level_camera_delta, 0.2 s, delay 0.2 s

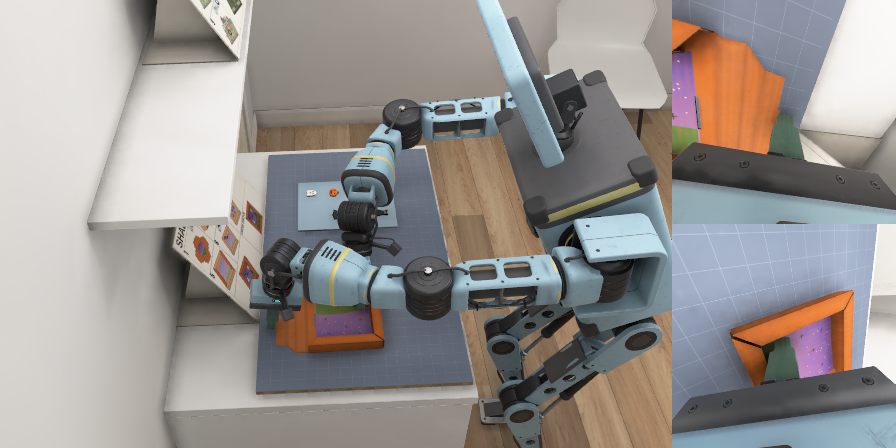R 25 1252 1025, 3 88 -48, 6 -48 -87, 0. L -178 1253 974, -19 98 -1, -98 -19 -6, 0. Base. Camera 1279, -2 70 72, 100 2 0

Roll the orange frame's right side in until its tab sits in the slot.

R500513500501500500500 L502503500500500498500 B500500500
